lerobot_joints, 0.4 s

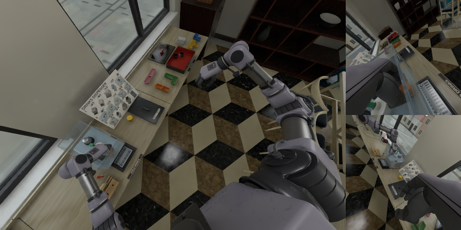R joints 11 63 109 93 -81 -42, 450 -419 452, 0 0 -100, 47 88 0, 30, tips 15 24 124, 22 69 125, 5 69 125, -11 40 66, -27 37 59. L joints 13 14 87 45 -83 -58, 495 270 210, -4 0 -100, -52 85 2, 22, tips 15 -28 124, 22 -66 125, 5 -64 125, -12 -42 56, -28 -40 51. Torso joints 668. Base. Camera 208 -33 997, 32 -22 -92, -57 -82 0
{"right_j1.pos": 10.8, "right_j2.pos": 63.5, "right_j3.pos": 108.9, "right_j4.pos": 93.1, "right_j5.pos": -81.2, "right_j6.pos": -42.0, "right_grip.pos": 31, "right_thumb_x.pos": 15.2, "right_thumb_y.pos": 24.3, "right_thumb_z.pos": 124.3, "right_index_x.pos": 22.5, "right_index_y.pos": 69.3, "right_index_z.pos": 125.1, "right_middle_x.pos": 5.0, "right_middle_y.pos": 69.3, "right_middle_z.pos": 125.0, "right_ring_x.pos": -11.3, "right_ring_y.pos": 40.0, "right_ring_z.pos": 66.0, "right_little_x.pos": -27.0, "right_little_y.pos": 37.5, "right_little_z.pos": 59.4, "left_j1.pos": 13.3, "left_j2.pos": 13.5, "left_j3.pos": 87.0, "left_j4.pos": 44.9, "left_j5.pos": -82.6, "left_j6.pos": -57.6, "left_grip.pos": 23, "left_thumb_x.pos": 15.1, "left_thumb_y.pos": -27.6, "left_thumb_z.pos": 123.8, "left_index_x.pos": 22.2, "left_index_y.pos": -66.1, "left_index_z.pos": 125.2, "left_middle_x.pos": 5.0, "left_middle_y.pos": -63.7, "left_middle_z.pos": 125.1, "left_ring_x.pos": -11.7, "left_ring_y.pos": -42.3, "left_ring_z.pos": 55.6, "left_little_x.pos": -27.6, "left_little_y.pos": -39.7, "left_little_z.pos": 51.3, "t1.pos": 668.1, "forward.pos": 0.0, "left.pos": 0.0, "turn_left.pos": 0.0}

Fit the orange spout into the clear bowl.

{"right_j1.pos": 10.7, "right_j2.pos": 63.5, "right_j3.pos": 108.9, "right_j4.pos": 93.1, "right_j5.pos": -81.2, "right_j6.pos": -41.9, "right_grip.pos": 31, "right_thumb_x.pos": 15.1, "right_thumb_y.pos": 24.4, "right_thumb_z.pos": 124.3, "right_index_x.pos": 22.3, "right_index_y.pos": 69.1, "right_index_z.pos": 125.4, "right_middle_x.pos": 5.0, "right_middle_y.pos": 69.4, "right_middle_z.pos": 125.0, "right_ring_x.pos": -11.4, "right_ring_y.pos": 40.0, "right_ring_z.pos": 66.1, "right_little_x.pos": -27.3, "right_little_y.pos": 37.4, "right_little_z.pos": 59.5, "left_j1.pos": 13.3, "left_j2.pos": 13.3, "left_j3.pos": 85.3, "left_j4.pos": 44.8, "left_j5.pos": -81.3, "left_j6.pos": -58.8, "left_grip.pos": 8, "left_thumb_x.pos": 16.2, "left_thumb_y.pos": -40.5, "left_thumb_z.pos": 120.3, "left_index_x.pos": 22.2, "left_index_y.pos": -59.3, "left_index_z.pos": 123.1, "left_middle_x.pos": 5.0, "left_middle_y.pos": -57.1, "left_middle_z.pos": 122.5, "left_ring_x.pos": -11.5, "left_ring_y.pos": -41.5, "left_ring_z.pos": 56.4, "left_little_x.pos": -27.2, "left_little_y.pos": -39.1, "left_little_z.pos": 51.5, "t1.pos": 668.1, "forward.pos": 0.0, "left.pos": 0.0, "turn_left.pos": 0.0}
